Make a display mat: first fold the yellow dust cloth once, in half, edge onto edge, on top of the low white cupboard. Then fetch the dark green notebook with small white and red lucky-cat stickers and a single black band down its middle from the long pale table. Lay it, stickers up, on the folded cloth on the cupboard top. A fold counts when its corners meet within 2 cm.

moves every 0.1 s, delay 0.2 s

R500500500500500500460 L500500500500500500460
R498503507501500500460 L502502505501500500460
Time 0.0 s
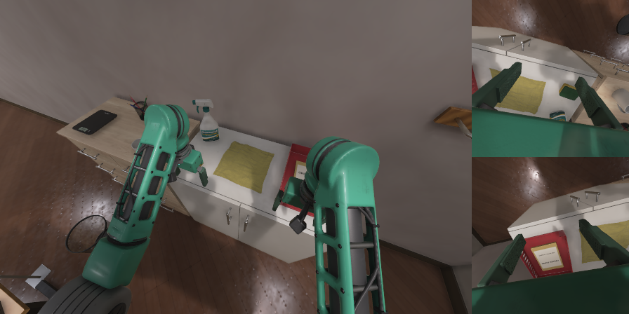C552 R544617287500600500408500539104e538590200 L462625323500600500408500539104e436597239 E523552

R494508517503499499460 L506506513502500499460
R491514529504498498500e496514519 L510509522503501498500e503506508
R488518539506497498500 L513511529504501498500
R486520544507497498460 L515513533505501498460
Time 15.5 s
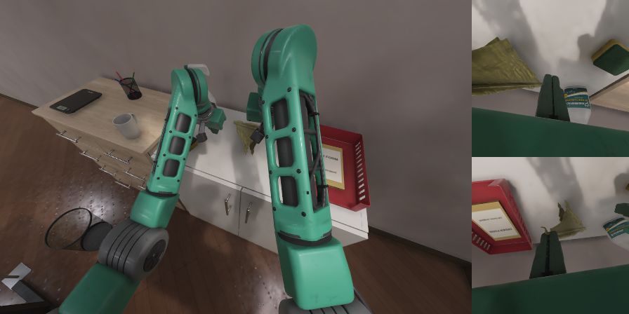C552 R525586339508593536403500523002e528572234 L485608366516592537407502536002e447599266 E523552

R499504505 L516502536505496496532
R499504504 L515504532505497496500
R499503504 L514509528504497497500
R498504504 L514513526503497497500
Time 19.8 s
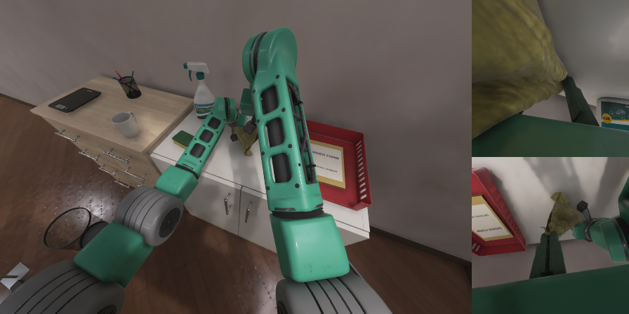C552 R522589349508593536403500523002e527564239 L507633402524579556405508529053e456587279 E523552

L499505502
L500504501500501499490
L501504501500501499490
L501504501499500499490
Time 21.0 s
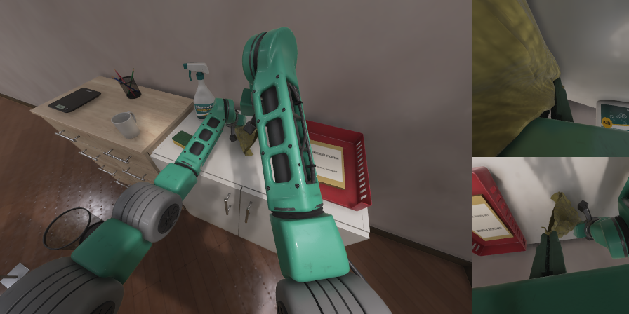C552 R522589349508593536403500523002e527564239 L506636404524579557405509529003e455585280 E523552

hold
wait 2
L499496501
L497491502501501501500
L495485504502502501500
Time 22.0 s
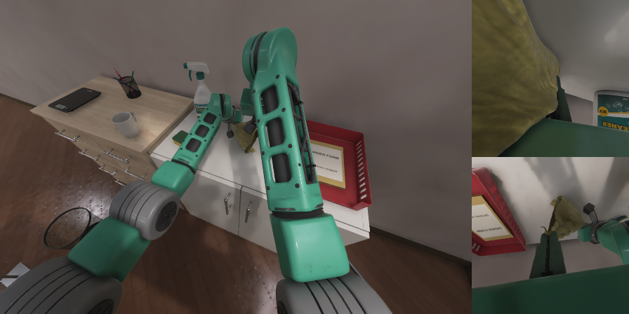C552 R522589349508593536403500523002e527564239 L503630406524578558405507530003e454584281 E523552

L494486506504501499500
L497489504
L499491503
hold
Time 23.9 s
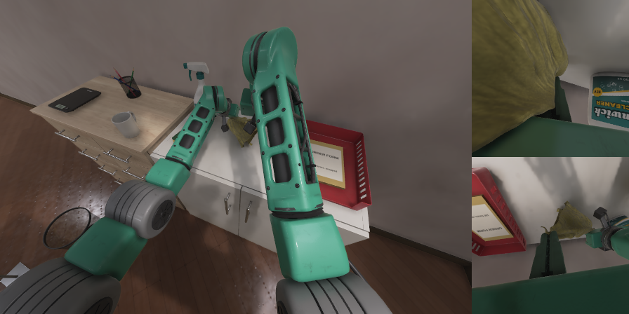C552 R522589349508593536403500523002e527564239 L499622409526575560406506533003e452584282 E523552

L499487502
L499487501502500499500
L499486501
L499487501
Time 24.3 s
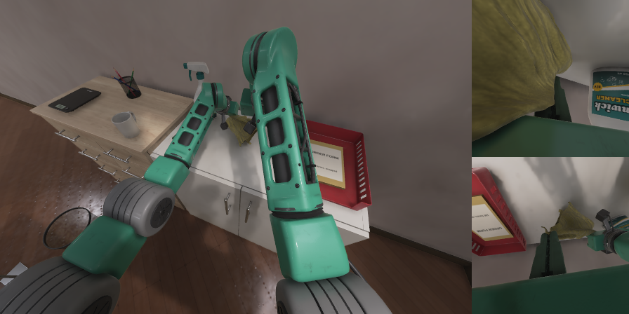C552 R522589349508593536403500523002e527564239 L499620409526575561406506534002e452583282 E523552

L499487502501500500500
L499486502
L499487501501500500500
L499488501
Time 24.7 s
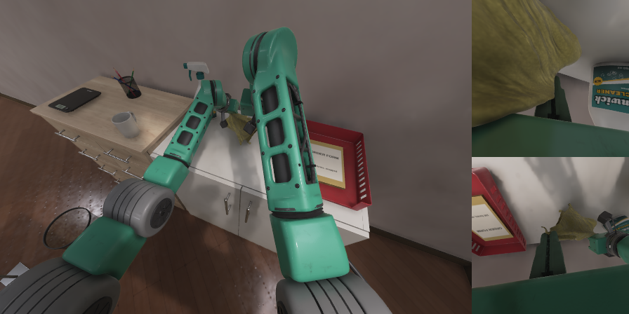C552 R522589349508593536403500523002e527564239 L499618409526574561406506534002e452583282 E523552

L499489501502500499500
L499487501
L498487501
L499496500
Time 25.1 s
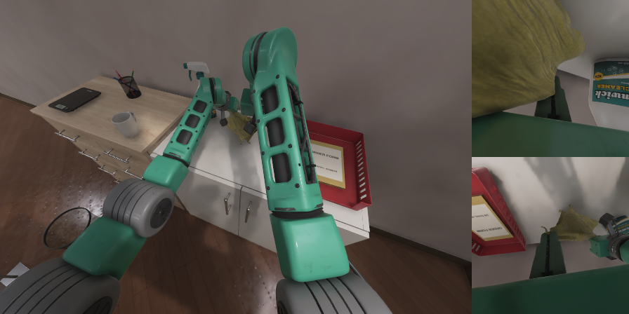C552 R522589349508593536403500523002e527564239 L499615410527573563406506534000e452583282 E523552

L500498500500500500500
hold
L500498500
hold
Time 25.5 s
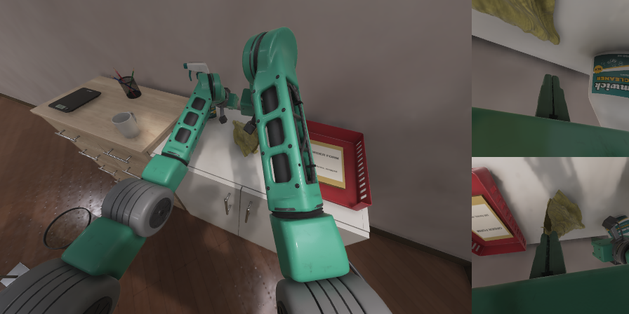C552 R522589349508593536403500523002e527564239 L499611410527573563406506534000e452582282 E523552

L500500500
hold
hold
hold
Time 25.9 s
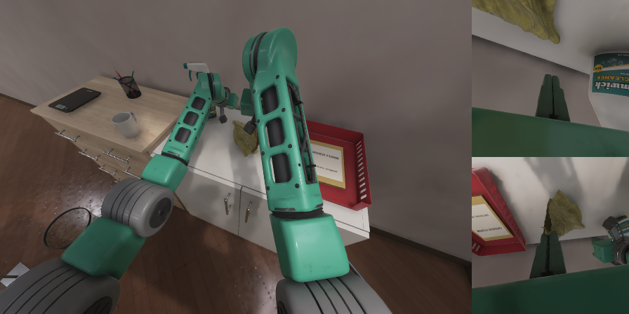C552 R522589349508593536403500523002e527564239 L499611410527573563406506534000e452582282 E523552

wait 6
L504505496499499500540
L508510492497498500540
L511515488496498500540
L512517488495498500540
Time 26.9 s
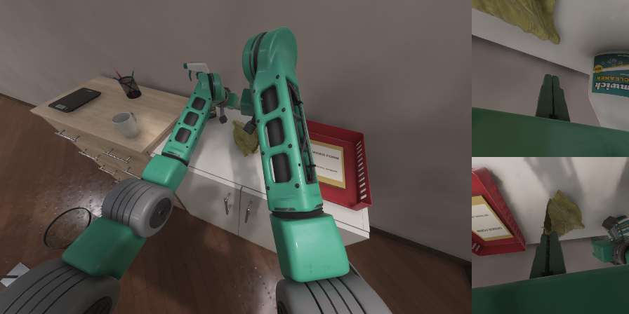C552 R522589349508593536403500523002e527564239 L499612409527573563406506533000e452583281 E523552

L510520489496498500540
L509518491497498499540
L507519493498499500540
L505519496499500500500
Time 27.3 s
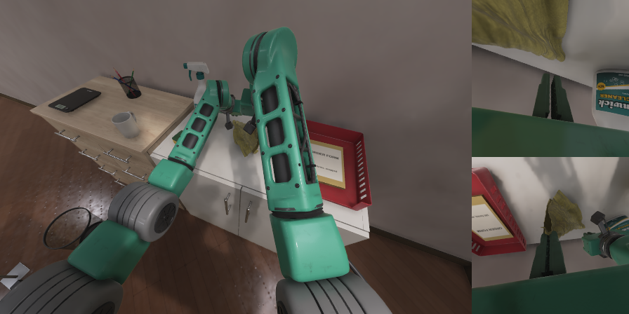C552 R522589349508593536403500523002e527564239 L504620404525577559405508530014e454586279 E523552

L504521498
L503521499
L503517501
L502512502
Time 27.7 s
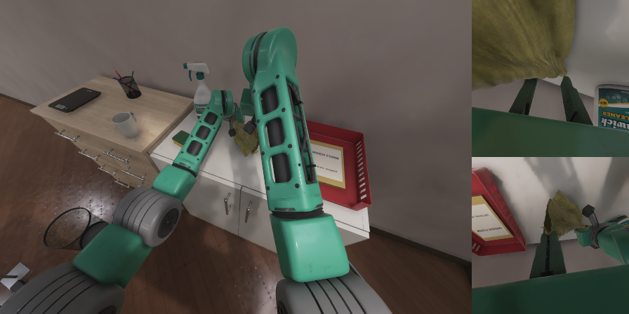C552 R522589349508593536403500523002e527564239 L506628402525578558405509529049e455588278 E523552

L501507501
hold
hold
hold
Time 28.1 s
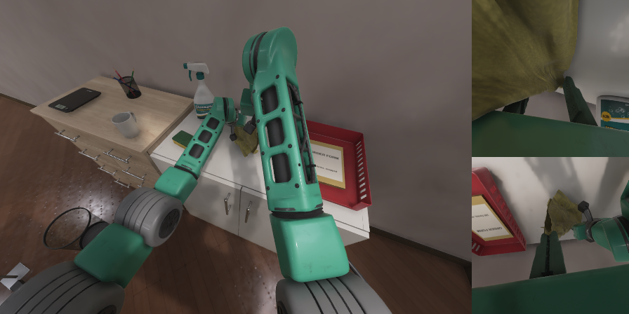C552 R522589349508593536403500523002e527564239 L507633403525578558405509529050e455588279 E523552

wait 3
L500501500
L500502500
L500502500
L500502500
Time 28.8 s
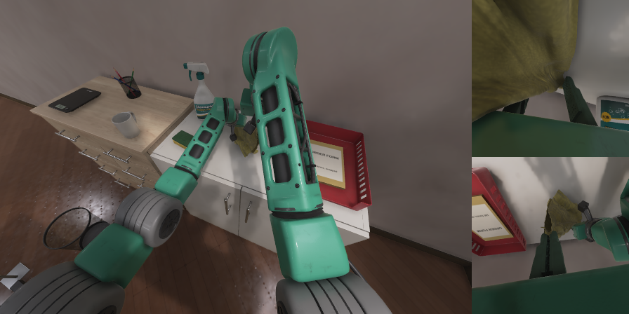C552 R522589349508593536403500523002e527564239 L507633403525578558405509529050e455588279 E523552

hold
L500501500
hold
hold
hold
L500502500
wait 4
L500503500500500500491
L499503501
L499503501500500500482
L499504502
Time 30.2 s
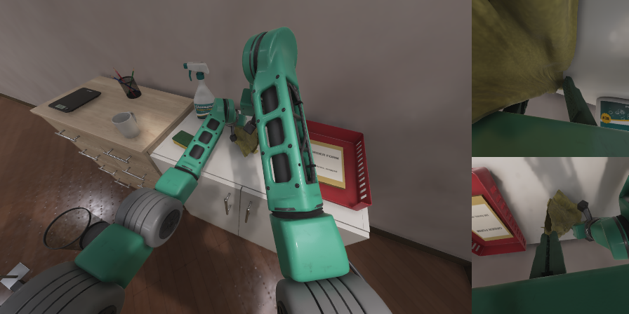C552 R522589349508593536403500523002e527564239 L507633403525578558405509529049e455589279 E523552

L499504502500500500474
L499504502
L501503501500501499474
L501501501
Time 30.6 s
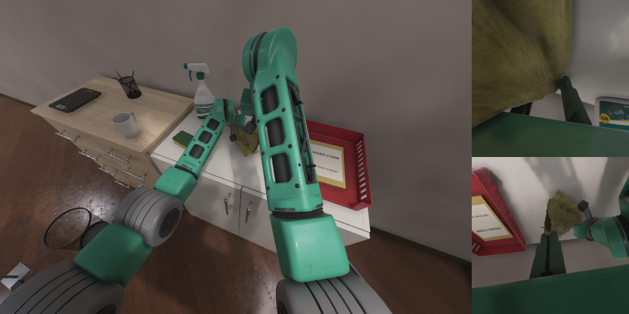C552 R522589349508593536403500523002e527564239 L506634404524578558405508529031e455588279 E523552

L500501502500500500490
L499501502500500500493
L499502501
hold
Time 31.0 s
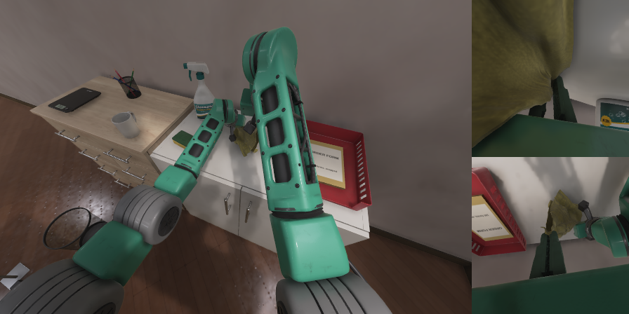C552 R522589349508593536403500523002e527564239 L506635404525578558405508529011e455587279 E523552

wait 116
L500500500500500500504
hold
hold
hold
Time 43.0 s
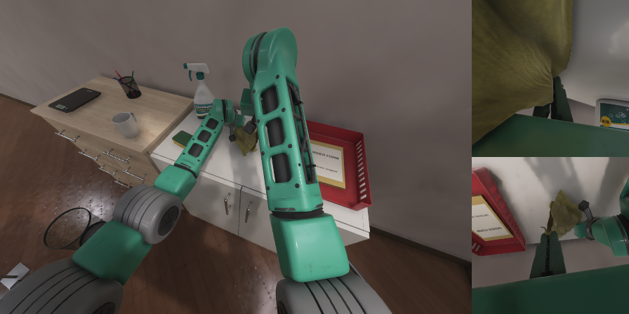C552 R522589349508593536403500523002e527564239 L506635404525578558405509529005e455587280 E523552

hold
hold
hold
hold
L500500500500500500495
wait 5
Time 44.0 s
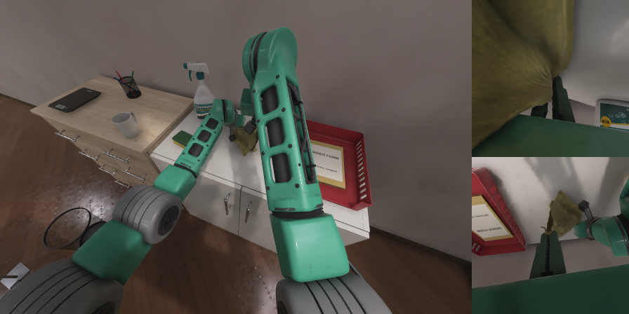C552 R522589349508593536403500523002e527564239 L506635404525578558405509529007e455587280 E523552

hold
hold
hold
L501500499500500500490
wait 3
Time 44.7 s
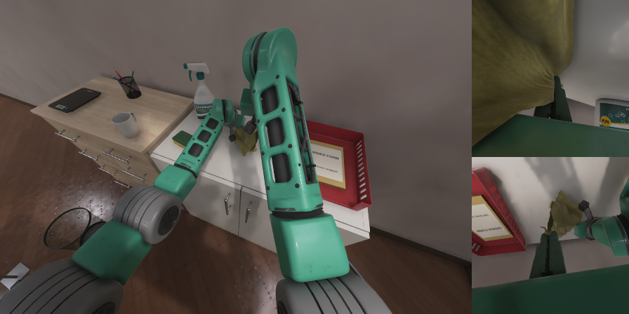C552 R522589349508593536403500523002e527564239 L506635404525578558405509529003e455587280 E523552

hold
hold
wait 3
L499496501
L497492502501501501500
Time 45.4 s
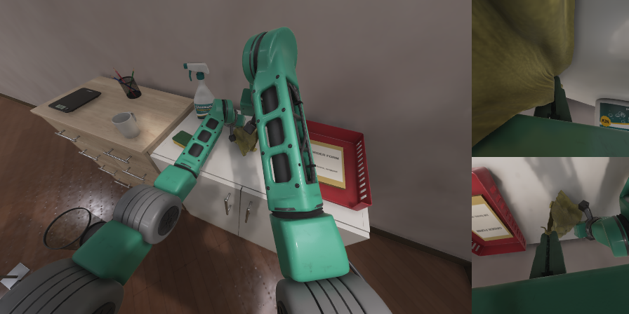C552 R522589349508593536403500523002e527564239 L506635404525577558405509529003e455587280 E523552

L495489504501502501500
L494488505501502501500
L493486506502502501500
L492488506
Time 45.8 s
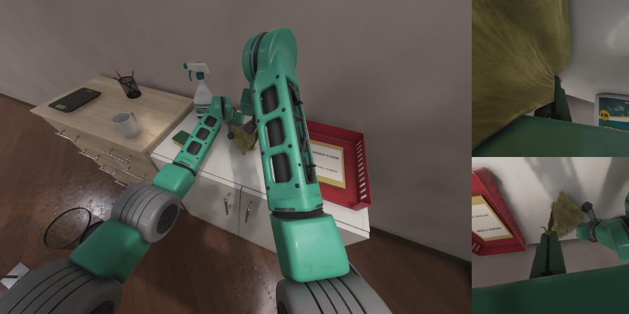C552 R522589349508593536403500523002e527564239 L504631406525577558405507531003e454585281 E523552

L493490506502501500500
L494491505
L496493503
hold
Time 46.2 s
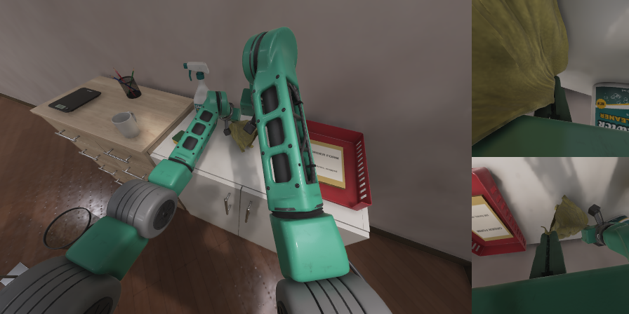C552 R522589349508593536403500523002e527564239 L501629408525577559406506532003e453584282 E523552

L500498500501500500500
hold
hold
hold
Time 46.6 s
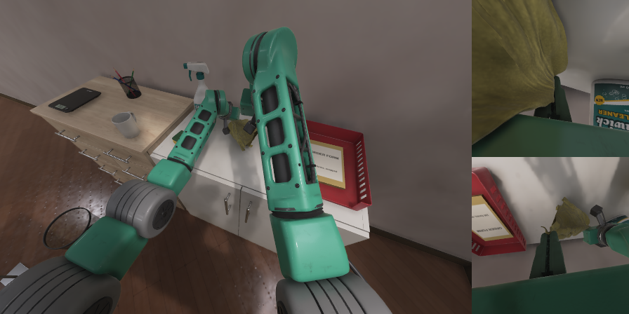C552 R522589349508593536403500523002e527564239 L500627408525576560406506532003e453584281 E523552

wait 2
L499496501
L499493501501501500500
L498492502
L498491502
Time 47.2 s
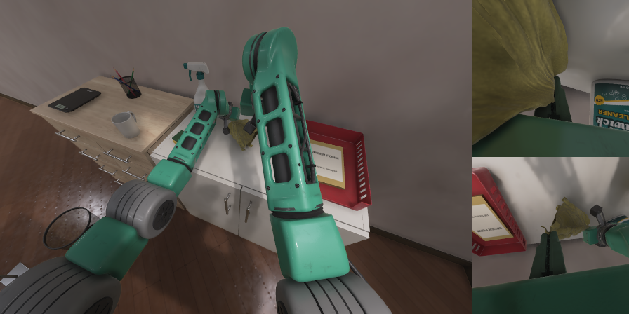C552 R522589349508593536403500523002e527564239 L500627409525576560406506533003e453584282 E523552

L499489502
L499488501501501500500
L499487501
L499487502
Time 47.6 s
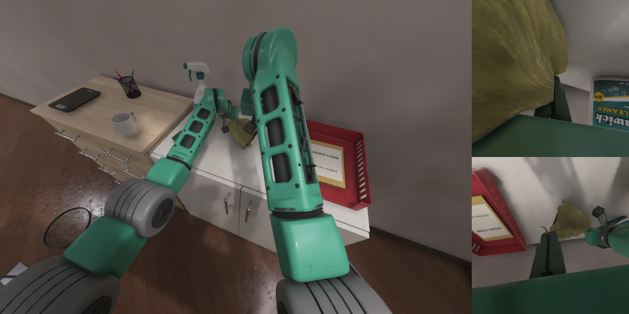C552 R522589349508593536403500523002e527564239 L500626409526576560406506533003e452583282 E523552

L499485502502500500500
L499484502
L499483502502500499500
L499481502
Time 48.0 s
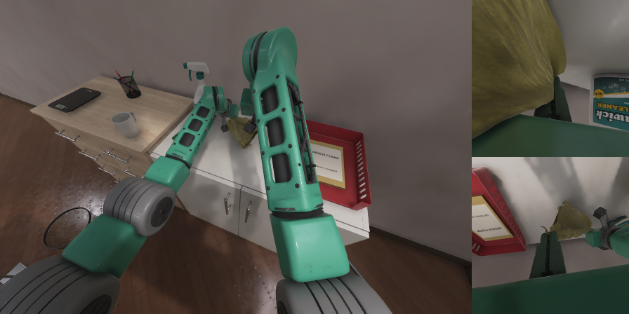C552 R522589349508593536403500523002e527564239 L499624409525576560406505534003e452582282 E523552

L499480502
L499499501501500500500
hold
L499498499
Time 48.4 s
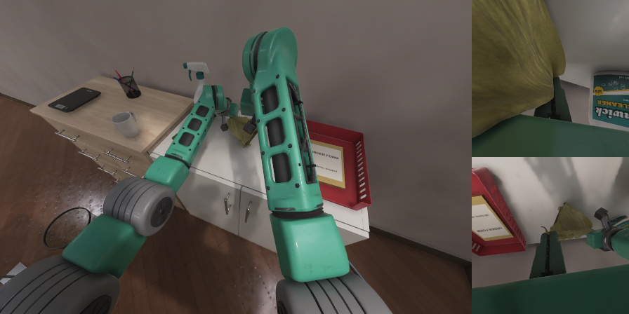C552 R522589349508593536403500523002e527564239 L499623410526576560406505534003e452582282 E523552

hold
hold
hold
hold
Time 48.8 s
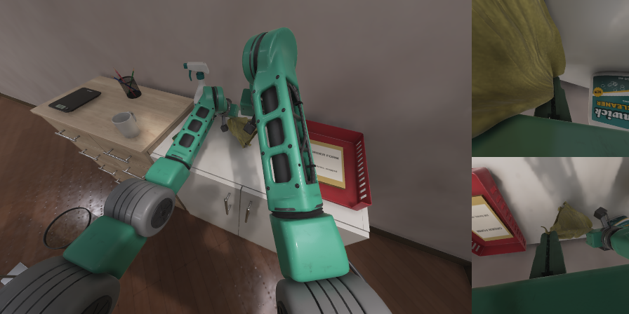C552 R522589349508593536403500523002e527564239 L499624410526575561406505534003e452583282 E523552

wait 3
L500496500501501500500
L500494500502501500500
L499492501
L499490501
L499488501
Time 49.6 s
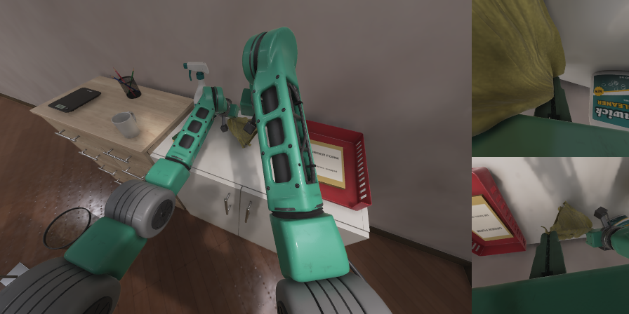C552 R522589349508593536403500523002e527564239 L499624410526575561406504535003e452584282 E523552

L499486501
L499485501
L499483502502500499500
L499480502
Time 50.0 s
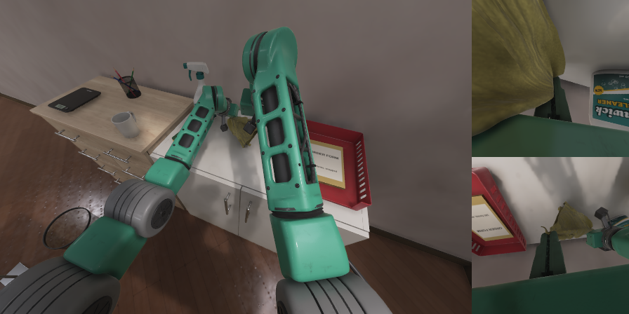C552 R522589349508593536403500523002e527564239 L499623410526575561406504535003e452583282 E523552

L499479502
L499478502
L499479502
L499478502
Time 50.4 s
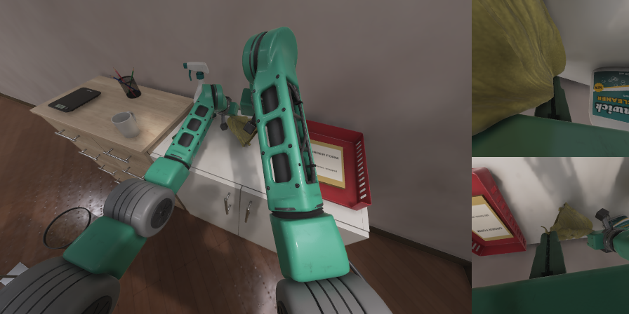C552 R522589349508593536403500523002e527564239 L499622410526575561406505535002e452583282 E523552

L499477502503501499500
L499477502
L499476502
L499475503
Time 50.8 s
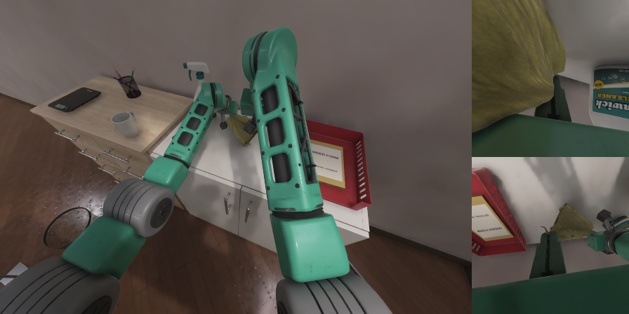C552 R522589349508593535403500523002e527564239 L499620410527574561407505535002e452583282 E523552

L499476503
L499476502
L499476502
L499475503
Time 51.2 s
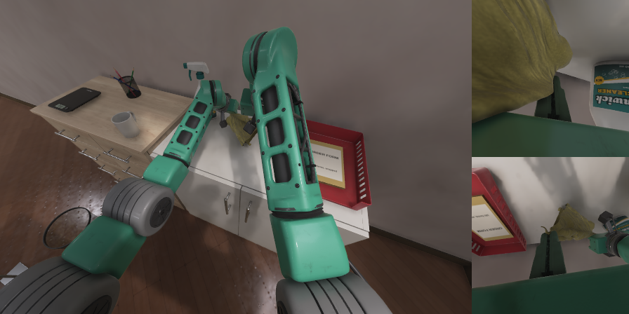C552 R522589349508593536403500523002e527564239 L499618410527574562407505535002e452582282 E523552

L499475503503500499500
L499477502
hold
hold
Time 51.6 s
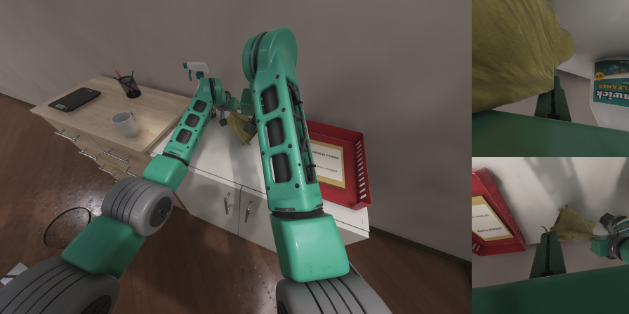C552 R522589349508593536403500523002e527564239 L499616410527573562407505535002e452582282 E523552

L499480502
hold
hold
hold
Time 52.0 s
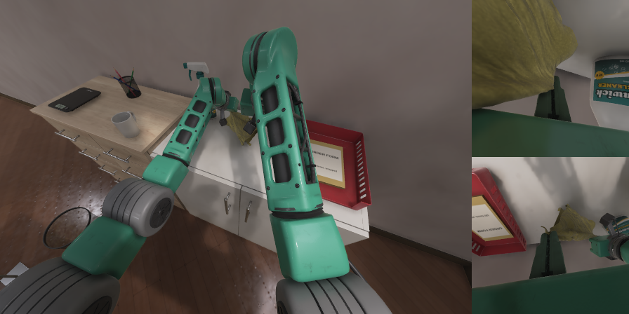C552 R522589349508593536403500523002e527564239 L499615410527573563407505535002e451583282 E523552

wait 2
L501491500501500500500
L502499497500500500500
L504509494499500501500
L505518492
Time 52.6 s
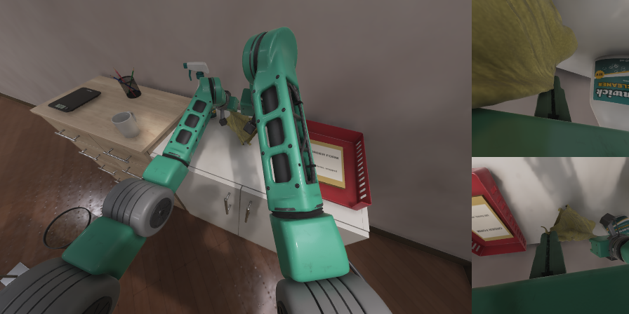C552 R522589349508593536403500523002e527564239 L499615410527573563407505535002e452583282 E523552

L505521492498500501500
L504522493498500501530
L502515496
hold
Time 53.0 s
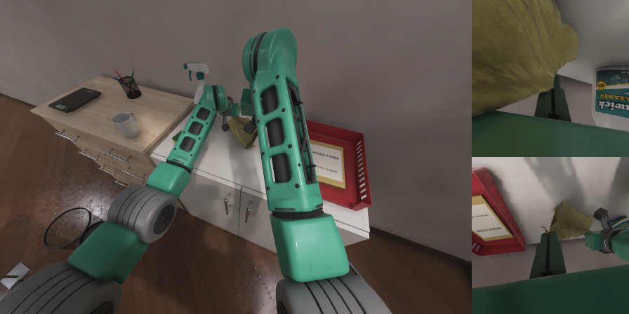C552 R522589349508593536403500523002e527564239 L501621407527574562407504535002e452587280 E523552

hold
hold
hold
hold
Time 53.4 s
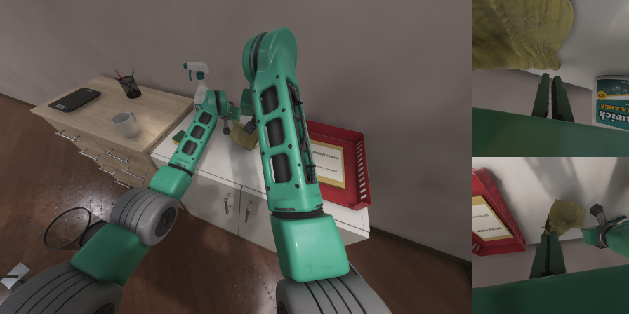C552 R522589349508593536403500523002e527564239 L502625406526575561407504535015e453589279 E523552

hold
hold
hold
hold
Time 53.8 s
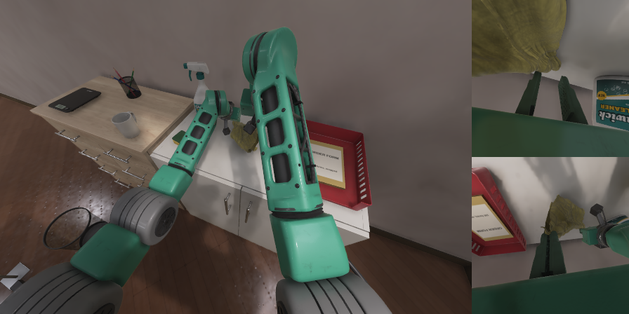C552 R522589349508593536403500523002e527564239 L502625406526575561407504535032e453589279 E523552

hold
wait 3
L498493497499499500500
L496486493
L493479489498500500500
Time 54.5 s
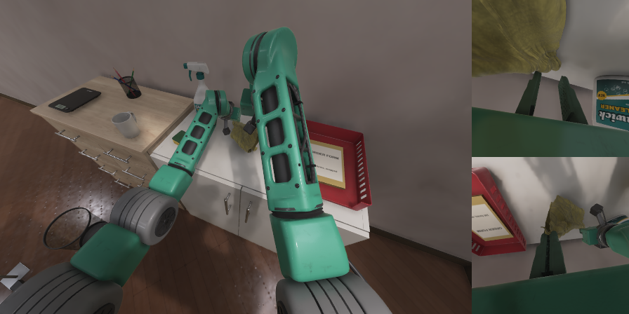C552 R522589349508593536403500523002e527564239 L502625406526575561406504535032e453589279 E523552

L489478486496500501500
L485474485495499502500
R499499500 L480473484493499503500
R497497498 L472473484491500503500
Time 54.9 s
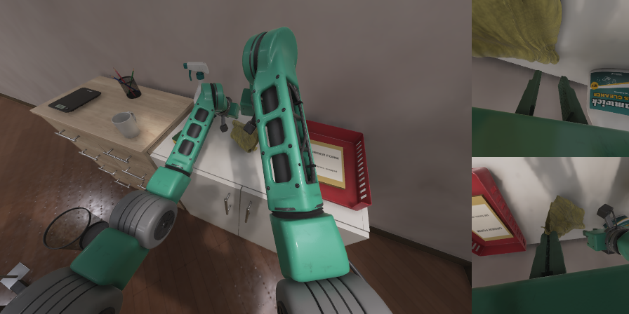C552 R522589349508593535403500523002e527564239 L498616401525577558406505534032e451590278 E523552

R494495497 L464473485490500504500
R491493496 L458477484489500505500
R488492495 L458482483489500505500
R482489495500498500500 L458488480489500505500
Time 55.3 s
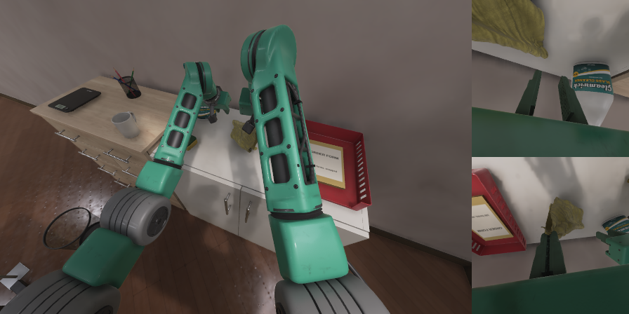C552 R521588348508593536403500523002e526564239 L487606396521584550406504533032e448587279 E523552

R476486496501497499500 L460492478489499506500
R470484497502496499500 L463495476489498506500
R466485498502495500500 L466498474490498505496
R466487498502494500500 L471501473492499504500
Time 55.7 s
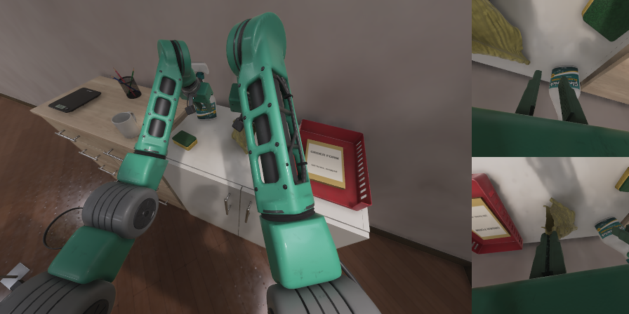C552 R512582346508593537402500520002e521561238 L468600387514592536405502532032e441582280 E523552

R468490498502493500500 L475503473494500503500
R472493498501493500500 L482505476495500502500
R478494499501495500500 L487505481496500501500
R487496500501497500500 L493503490
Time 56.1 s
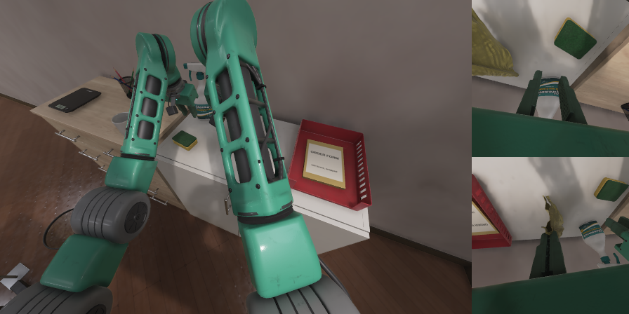C552 R499578346505592540401500512002e517559237 L458599377509596528405500531028e438584278 E523552

hold
hold
hold
hold
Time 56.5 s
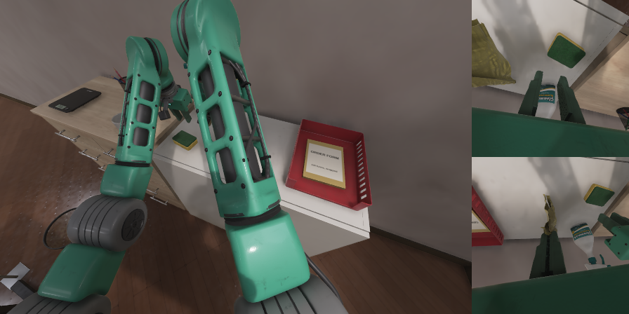C552 R493577346503591541400500507002e515558237 L454601372508597525405500531028e437587275 E523552

hold
hold
hold
hold
